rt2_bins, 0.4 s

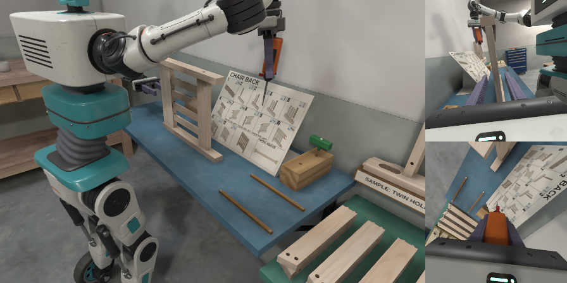R 430 -459 338, 0 -16 -99, 95 30 -4, 42. L 427 80 162, -24 -97 0, -97 24 0, 50. Base. Camera -364 -839 563, 69 54 -49, 62 -79 1

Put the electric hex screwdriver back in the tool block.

0 115 66 86 121 124 71 192 128 128 128 128 128 128 156 128 128 128
